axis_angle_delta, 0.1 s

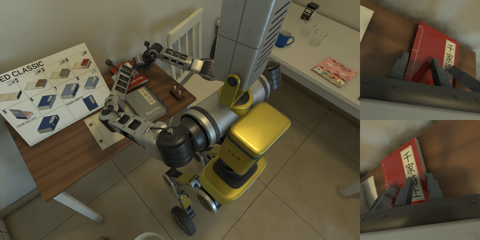R 687 -46 38, 57 28 -77, -9 -91 -40, 30. L 688 58 38, 70 -17 -69, 3 -96 27, 47. Base. Camera -126 401 821, 40 -42 -82, -66 -75 6

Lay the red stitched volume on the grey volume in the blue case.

right position: -0.1 1.0 1.0; rotation: 0.88 -0.18 0.43 1.7; gripper: 2.8
left position: -0.2 -1.2 1.0; rotation: -0.79 -0.11 -0.61 1.9; gripper: 4.5
base: 0.0 0.0 0.0
